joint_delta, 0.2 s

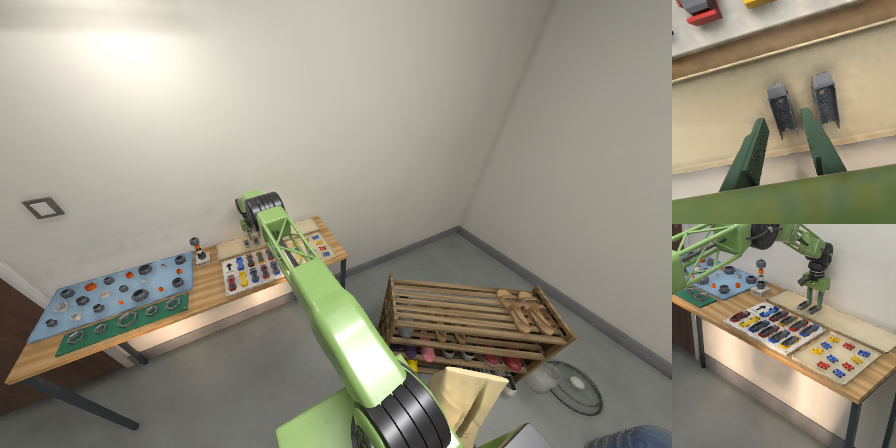R joints -7 79 42 0 59 6, 1158 127 32, 0 0 -100, -1 100 0, 42. Torso joints 816. Base. Camera 17 155 930, 71 -36 -61, -45 -89 0

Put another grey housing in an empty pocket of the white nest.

R500508497500495500500
